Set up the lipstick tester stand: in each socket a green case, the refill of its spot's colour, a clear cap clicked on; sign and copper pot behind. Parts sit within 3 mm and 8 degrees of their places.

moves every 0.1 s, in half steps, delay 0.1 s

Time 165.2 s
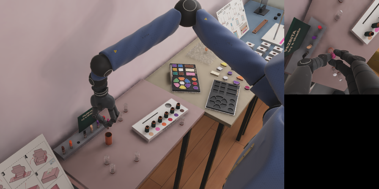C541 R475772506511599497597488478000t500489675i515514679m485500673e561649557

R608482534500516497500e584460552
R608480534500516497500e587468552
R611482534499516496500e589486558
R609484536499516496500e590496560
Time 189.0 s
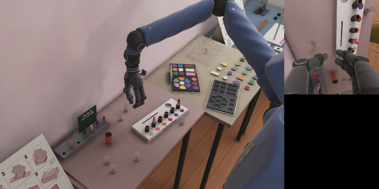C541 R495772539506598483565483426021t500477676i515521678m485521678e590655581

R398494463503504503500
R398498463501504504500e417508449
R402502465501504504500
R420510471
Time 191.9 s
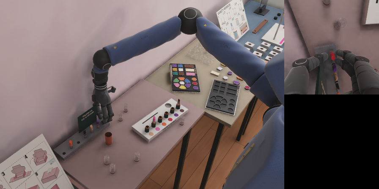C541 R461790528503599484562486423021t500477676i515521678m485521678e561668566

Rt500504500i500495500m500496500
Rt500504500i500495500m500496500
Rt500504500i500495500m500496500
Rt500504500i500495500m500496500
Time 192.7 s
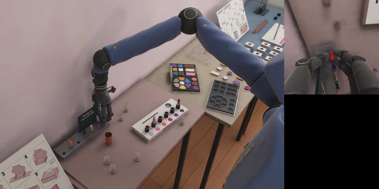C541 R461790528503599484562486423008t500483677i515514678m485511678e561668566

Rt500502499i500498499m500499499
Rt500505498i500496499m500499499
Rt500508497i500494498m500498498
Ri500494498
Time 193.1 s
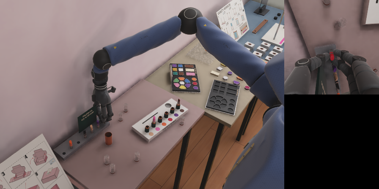C541 R461790528503599484562486423004t500484676i515514678m485508677e561668566

Ri500493498
Rm500498500
Rm500499500
hold
hold
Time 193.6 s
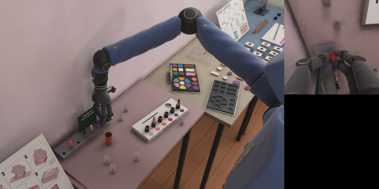C541 R461790528503599484562486423001t500486675i515514678m485505676e561668566

Rt500511496i500487495m500495498
R500494497t500519491i500481491m500488494
R500482497t500522489i500478490m500487493
R502468499i500477490m500490495
R510458499t500520490e511476501
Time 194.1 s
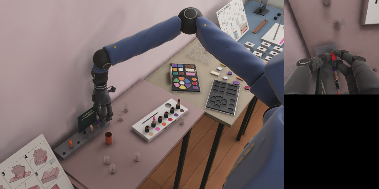C541 R461788528503599484562486423000t500488675i515514678m485499673e562666566

R524454501500498500500e521474509
R555460506499496498500i500476489m500492496e542472525
R584472512499494498500
R601480517499494498500
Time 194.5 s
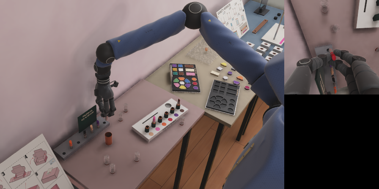C541 R469780529503599484563485424000t500489675i515514678m485499673e571660571

R605482515499492496500
R607482514499490496500
R605484513499490496500
R607484514499492496500e579486538
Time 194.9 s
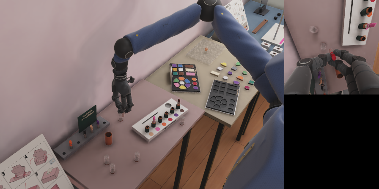C541 R491777533505599484568484428000t500489675i515514678m485499673e589657581

R608484516499492496500e577484532
R608484516499490496500
R608484516499490496500
R607484514499492496500
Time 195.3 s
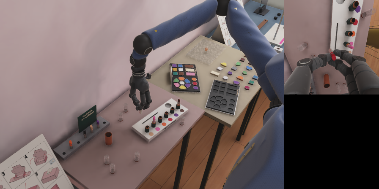C541 R511774536507598484571483432000t500489675i515514678m485499673e602654587

R604484514499492496500
R598488514500492494500e578496520
R587494513500494494500e570498517
R562504508499496496500e547506512
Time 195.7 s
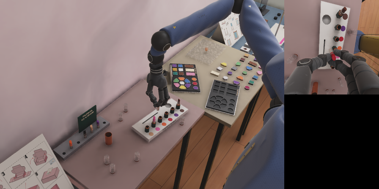C541 R533772540510598484575482436000t500489675i515514678m485499673e621653593

R537514503t500519491i500475488
R516516500500498497500
R504512499
hold
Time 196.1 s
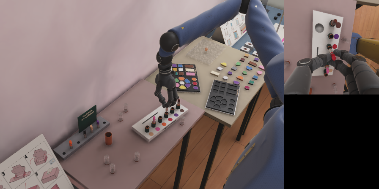C541 R542775542512598484576480438000t500488675i515514678m485499673e628655595

R500500497
hold
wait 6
R502500496
R502504496501500502500
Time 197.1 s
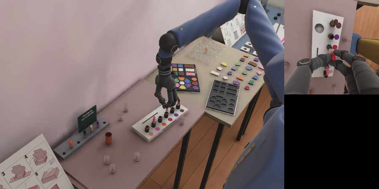C541 R542775542512598484576480438000t500488675i515514678m485499673e627655595

R502508496
R503508497i500474487
R500508497
R500506497
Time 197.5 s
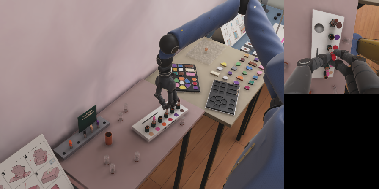C541 R542777542512598484576481438000t500488675i515514678m485499673e627656595

R500504497
R500502497
R500502497
R500504497
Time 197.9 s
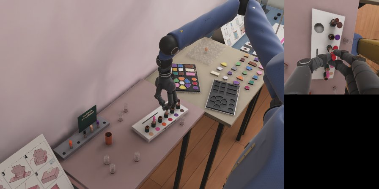C541 R542779542512598484576481438000t500488675i515514678m485499673e627657595

R500504497
R500504497
R500506497
R500508497
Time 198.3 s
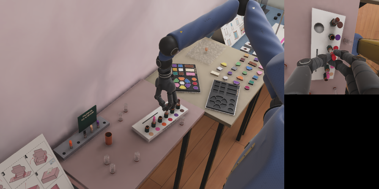C541 R542780542512598484576481438000t500488675i515514678m485499673e626658595

R502510499
R502510499
R500510497t500518492
R502508496
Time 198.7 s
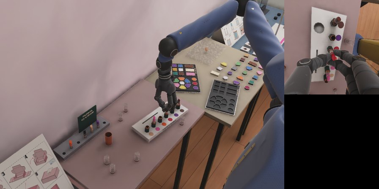C541 R542782542512598484576481438000t500488675i515514678m485499673e626659596

R502508496
R500510497
R500510497
R502508499e503504503
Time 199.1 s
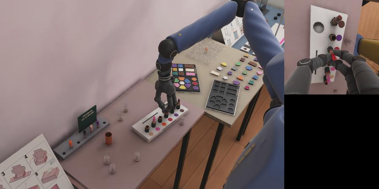C541 R542784541512598484576481438000t500488675i515514678m485499673e626660596

R502508499i500473487m500491496e501502502
R500506497
R500498497
hold
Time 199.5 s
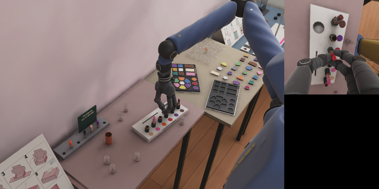C541 R542785542512598484576481438000t500488675i515514678m485499674e625660596

hold
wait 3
Rt500517492i500475488m500492496
Rt500508497i500487495m500496498
Rt500499500i500500501m500501500
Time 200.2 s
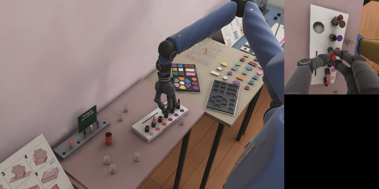C541 R542785542512598484576481438000t500488675i515514678m485499674e625660596

Rt500498500i500501500m500502500
Rt500497500i500502500m500503500
Rt500496500i500503499m500504500
Rt500491501i500508500m500515502
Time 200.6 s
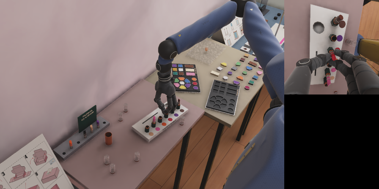C541 R542785542512598484576481438000t500486676i515516679m485500674e625660596

Rt500491501i500508500m500516503
Rt500496501i500504500m500514503
Rt500499500i500499500m500509502
R500496497
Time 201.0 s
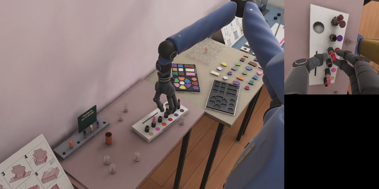C541 R542785542512598484576481438020t500477677i515523678m485517677e625660596

R500484497
R500466497
R489448493498504501500
R470440489498512501500
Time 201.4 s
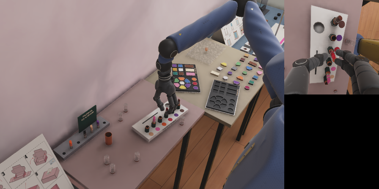C541 R542781542511598484576481437020t500478676i515521678m485520678e627658595

R445450484500522503500
R422472480500532503500e460496490
R412492477498538504500e450508490
R414496479500540506500e455514494
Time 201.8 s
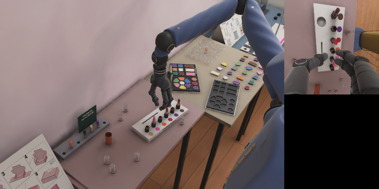C541 R529773538506598482563482425021t500478676i515521678m485520678e619656593

R422496480498540507500e465518496
R427494479498538507500
R428494480498538507500
R429496482500540506500
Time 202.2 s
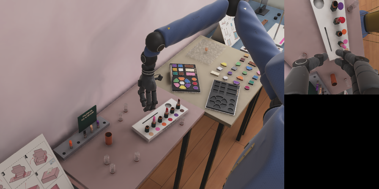C541 R512772534498598480541483410021t500478676i515521678m485520678e611658591

R431498480500540506500
R431496480499540508500
R431496480499538508500
R432494482500538506500e462512490
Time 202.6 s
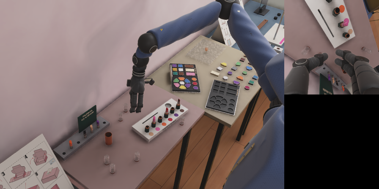C541 R497772531488598481514483402021t500478676i515521678m485520678e603662590

R431496480500538506500e460508487
R429494479498540507500
R428496480498540507500
R427496479500538506500
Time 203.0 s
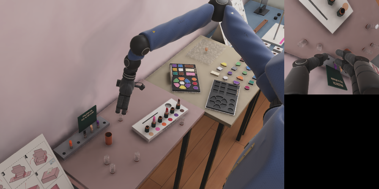C541 R482772527480597485487482403021t500478676i515521678m485520678e593664586

R421498478500538506500
R414496476501540507500e436512468
R422506477501536507500e439514468
R435516479500528506500e444522471
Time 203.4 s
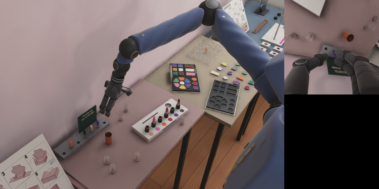C541 R464772523473596491461480410021t500478676i515521678m485520678e580666579

R456524488501520504500e460526481
R476524494501514504500e475522490
R493518495500508503500
R500510497
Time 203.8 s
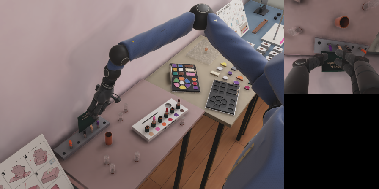C541 R456777521471595495449480416021t500478676i515521678m485520678e574669576

R500506497
hold
hold
hold
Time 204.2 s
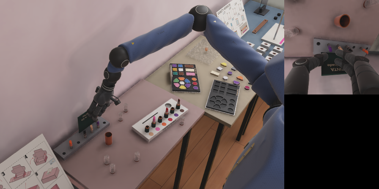C541 R456778521470595495449479417021t500478676i515521678m485520678e574670576

hold
R500514497
R499532498
R499544498
R499542498
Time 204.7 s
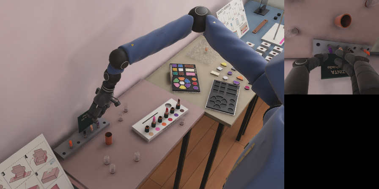C541 R455782521470595494449479417021t500478676i515521678m485520678e573672577

R500532497
R502520496
R502508496
R502500499
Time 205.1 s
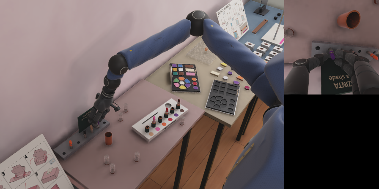C541 R455789521470595494449479417021t500478676i515521678m485520678e572677577

hold
hold
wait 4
Rt500504500i500495499m500497500
Rt500505500m500496500
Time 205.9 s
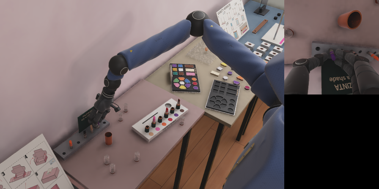C541 R455790521470595495449479417019t500478676i515520678m485520678e573677577

Ri500495500
Rt500505500i500496500m500496500
Rt500505500i500496500m500496500
Ri500495500m500496500
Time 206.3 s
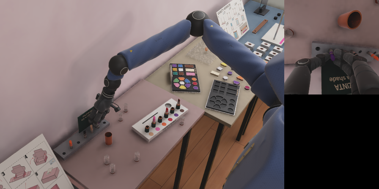C541 R455790521470595495449479417008t500484677i515515678m485515678e573677577

Rt500499500i500501500m500496500
Ri500500499m500496501
R500498497m500496501
Rm500495500
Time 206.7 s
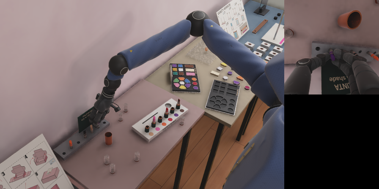C541 R455790521470595495449479417007t500483677i515515678m485511679e573677577

Rt500503499i500499500m500499499
Rt500506498i500496499m500498498
Rt500508497i500494498m500497498
hold
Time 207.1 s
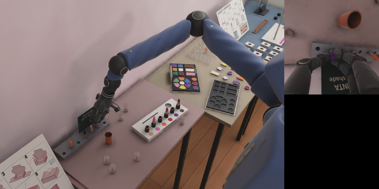C541 R455790521470595495449479417003t500486676i515515678m485507677e573677577

Ri500493498
Rm500498499
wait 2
Rt500511495i500488495m500495498
R500494497t500519491i500481492m500489495
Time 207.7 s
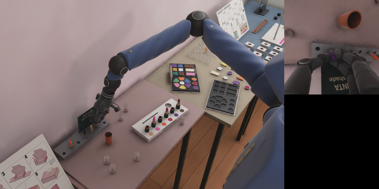C541 R455790521470595494449479417000t500487675i515515678m485504675e573677577

R500482497t500522489i500479491m500488494
R502468499i500478490e503480497
R508458501502498499500m500491495
R521456503502492499500i500477490
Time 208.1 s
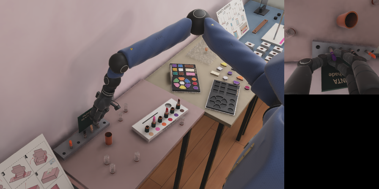C541 R456785521470595495449479416000t500489675i515515678m485500674e574673577

R550462513500484500500
R580474523499478498500
R598482529499472498500e590492550
R601484529499468498500e597492549
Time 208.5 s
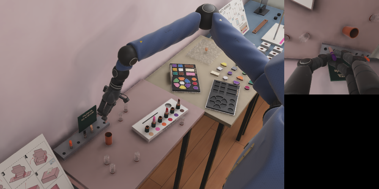C541 R470779526471595490462479410000t500489675i515515678m485500674e588670585

R601486529497464497500e596494545
R600488528497462497500e595498540
R597486528497462497500e592498534
R597488528497462497500e588500530
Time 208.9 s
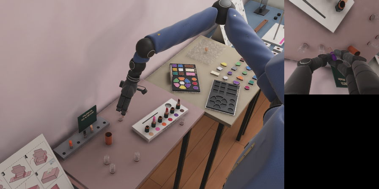C541 R491776532475595482486478403000t500489675i515515678m485500674e608668593

R596488529497462497500e587498525
R594486527499462498500e583496521
R596488526499462496500e582498519
R597486528499462496500e578498515
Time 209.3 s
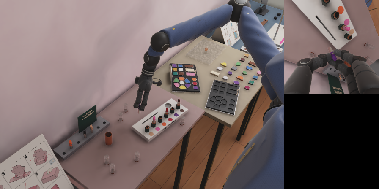C541 R511774539482595475513477403000t500489675i515515678m485500674e626667598

R598488529497462497500e581500512
R600488528497462497500e582498509
R601488529499464496500e577500508
R598486529500466497500t500519490i500476489e578500505
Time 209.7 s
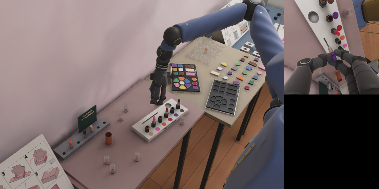C541 R529772545489595471534476409000t500489675i515515678m485500674e640667600

R591490527500472497500e575504505
R582496522500476497500e562506502
R557508514499482496500
R533514508499488496500
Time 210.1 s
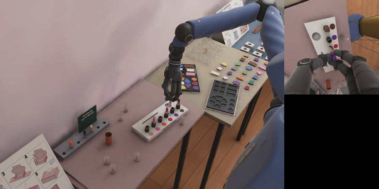C541 R549771551496595469552475418000t500489675i515515678m485500674e657668601

R513518502
R504512499
R502506499
hold
